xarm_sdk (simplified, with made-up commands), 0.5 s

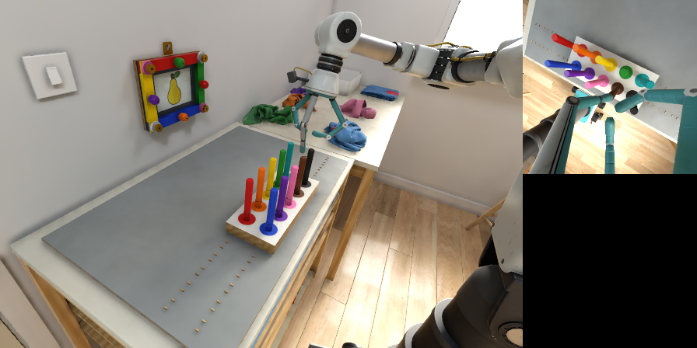R 429 -242 190, 3 26 -97, -7 -96 -26, 8, tips 0 0 200, 13 8 146, -14 8 146. Base. Camera 234 390 529, 37 -75 -56, -86 -50 9
arm.set_servo_cartesian([428.8, -241.8, 190.1, -165.0, -0.5, -4.2])
arm.set_gripper_position(40)
arm.move_thumb(0.0, -0.2, 199.9)
arm.move_index(13.4, 7.7, 146.4)
arm.move_middle(-13.9, 8.0, 145.8)
base.move(0.0, 0.0, 0.0)

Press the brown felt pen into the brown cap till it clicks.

arm.set_servo_cartesian([422.7, -241.5, 186.6, -164.9, 0.0, -4.1])
arm.move_thumb(0.0, -0.4, 199.9)
arm.move_index(13.0, 8.1, 146.8)
arm.move_middle(-13.6, 7.6, 146.3)
